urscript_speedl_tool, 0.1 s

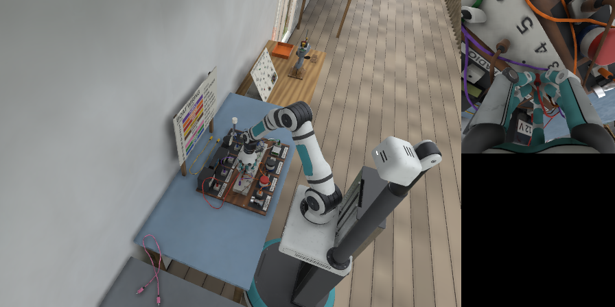R 140 1314 1017, -5 99 -11, -36 -12 -92, 25, tips 0 -21 147, 19 -7 146, 12 16 146, -12 16 146, -19 -6 146. Base. Camera 2196, 3 76 65, 100 -4 0

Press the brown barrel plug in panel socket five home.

speedl(in_tool([0.001, -0.001, -0.017, 0.00, 0.00, 0.00]), a=5)
rq_move(209)
set_thumb([0.000, 0.000, 0.000])
set_index([0.000, 0.000, 0.000])
set_middle([0.000, 0.000, 0.000])
set_ring([0.001, -0.013, -0.005])
set_little([0.000, 0.000, 0.000])
set_base([0.000, 0.000, 0.00])
